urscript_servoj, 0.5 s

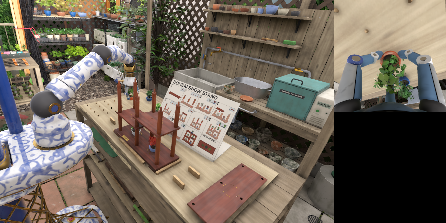R joints -17 57 21 57 -20 68 6, 606 276 75, 1 -1 -100, 86 51 0, 39, tips 0 -27 146, 24 14 145, -24 14 146. Torso joints 580. Base. Camera -54 -847 640, 60 66 -46, 77 -64 8
servoj([-0.3048, 0.9967, 0.3643, 1.0031, -0.3452, 1.1893, 0.1099])
rq_move(185)
set_thumb([0.000, -0.027, 0.146])
set_index([0.024, 0.014, 0.145])
set_middle([-0.024, 0.014, 0.146])
set_torso([0.580])
set_base([0.000, 0.000, 0.0000])

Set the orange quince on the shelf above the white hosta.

servoj([-0.2011, 0.7589, 0.4428, 1.0549, -0.3180, 1.3858, 0.0661])
rq_move(211)
set_thumb([0.000, -0.018, 0.143])
set_index([0.013, 0.008, 0.141])
set_middle([-0.012, 0.007, 0.141])
set_base([0.000, 0.000, -0.0003])
